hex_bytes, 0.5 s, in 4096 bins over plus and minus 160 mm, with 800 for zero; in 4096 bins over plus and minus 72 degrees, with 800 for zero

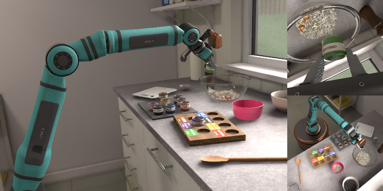R 313 224 1392, 55 71 45, -37 -28 89, 43. Camera 410, -2 25 97, 100 7 0

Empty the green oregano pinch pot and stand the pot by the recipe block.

64886E8AD76D818D86AD5
